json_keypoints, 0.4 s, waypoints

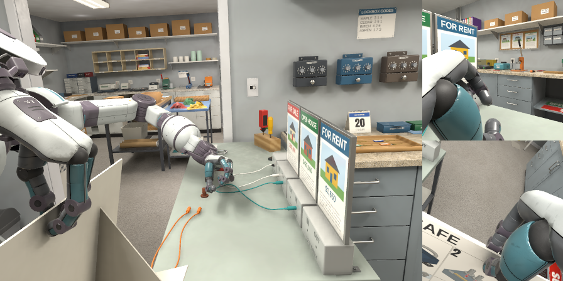R 490 -471 330, -13 1 -99, 98 -17 -13, 0, tips 21 44 152, 29 60 153, 4 62 153. L 701 84 110, -5 -80 -60, -66 48 -58, 12, tips 24 -35 134, 26 -81 135, 9 -55 93. Base. Camera 707 -830 517, -2 97 -25, 100 1 -5
{"right": {"points": [505.9, -473.0, 448.8, 480.5, -469.8, 331.1, 500.0, -473.2, 328.5], "thumb": [20.9, 43.9, 152.1], "index": [29.3, 60.5, 153.4], "middle": [4.5, 62.2, 153.3]}, "left": {"points": [706.9, 179.9, 182.6, 690.2, 92.1, 101.0, 711.4, 76.7, 119.4], "thumb": [24.5, -35.5, 133.7], "index": [25.9, -81.2, 135.2], "middle": [8.8, -54.5, 92.9]}, "base": [0.0, 0.0, 0.000]}

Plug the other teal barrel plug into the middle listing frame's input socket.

{"right": {"points": [505.9, -473.0, 449.8, 480.5, -469.8, 332.1, 500.0, -473.2, 329.5], "thumb": [23.4, 71.9, 141.0], "index": [28.6, 40.7, 143.4], "middle": [6.2, 53.1, 148.3]}, "left": {"points": [695.1, 170.4, 189.7, 667.4, 98.0, 96.6, 676.3, 75.0, 117.5], "thumb": [24.5, -35.4, 133.7], "index": [26.0, -81.7, 134.8], "middle": [8.8, -54.6, 92.4]}, "base": [0.1, 0.0, 0.000]}
